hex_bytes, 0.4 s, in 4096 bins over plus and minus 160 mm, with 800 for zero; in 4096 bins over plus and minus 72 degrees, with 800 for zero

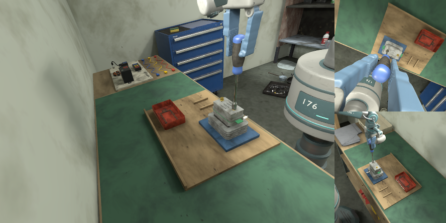R 156 156 465, 0 100 0, -49 0 87, 31. Base. Camera 1317, -9 57 82, 99 16 0

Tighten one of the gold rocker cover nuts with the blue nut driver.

8047FC8028037FD7D97BF800800800
